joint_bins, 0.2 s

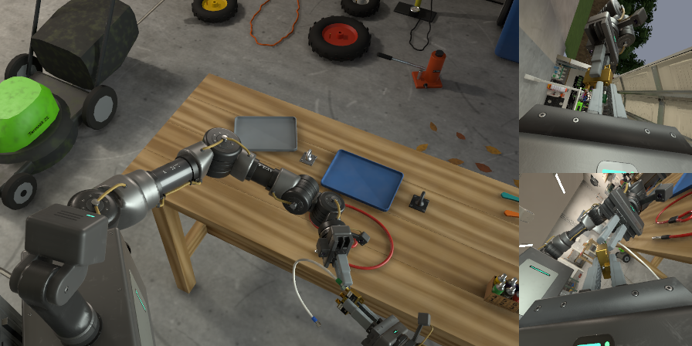R joints 73 16 -76 53 -58 69 -113, 563 6 969, -42 91 0, 70 32 -64, 16. L joints 69 35 -89 80 2 57 -10, 566 53 982, -18 -98 10, 16 7 98, 11. Torso joints 674. Camera 249 -362 2046, 17 58 -80, 96 -29 -1

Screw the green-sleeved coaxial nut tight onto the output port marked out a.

128 128 128 128 128 128 128 0 130 129 126 130 128 126 124 18 128
